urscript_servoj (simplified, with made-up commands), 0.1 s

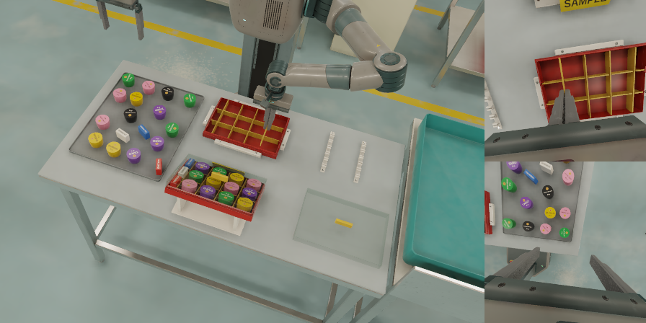R joints -7 117 16 124 -63 81 -143, 415 -437 234, 0 0 -100, 0 -100 0, 128. L joints 102 39 -109 126 -89 76 87, 482 160 55, 0 0 -100, 2 -100 0, 2. Torso joints 637. Base. Camera 1521 318 1277, -57 -13 -81, -33 94 8
right: servoj([-0.1259, 2.0484, 0.2749, 2.1599, -1.1029, 1.4136, -2.4933])
right: rq_move(0)
left: servoj([1.7844, 0.6765, -1.8944, 2.1934, -1.5484, 1.3214, 1.5116])
left: rq_move(251)
set_torso([0.637])
set_base([0.000, 0.000, 0.0000])

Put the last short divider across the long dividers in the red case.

left: servoj([1.7559, 0.6745, -1.9082, 2.1886, -1.5845, 1.3076, 1.5159])
left: rq_move(255)
set_base([0.000, 0.000, -0.0005])
